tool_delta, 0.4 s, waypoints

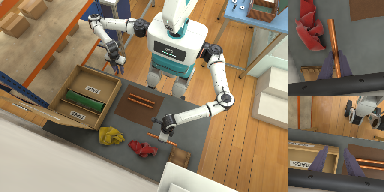R -201 1035 658, 0 100 0, 92 0 -38, 49. L 96 1105 188, -7 98 -17, 37 18 91, 17. Base. Camera 1983, -2 91 41, 100 2 0

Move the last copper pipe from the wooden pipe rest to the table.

R500500500 L633592487483500501483 B500500500
